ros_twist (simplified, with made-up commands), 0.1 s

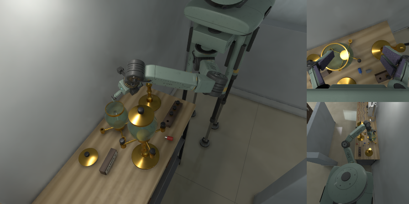R 731 -173 222, -11 -46 -88, -97 23 1, 120. Base. Camera 1170 336 922, -52 -40 -76, -60 80 -1

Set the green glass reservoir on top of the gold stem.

twist: {linear: {x: 0.161, y: -0.005, z: 0.017}, angular: {x: 0.04, y: -0.03, z: 1.38}}
gripper: {position: 0.120}
cmd_vel: {linear: {x: 0.000, y: 0.000}, angular: {z: 0.00}}
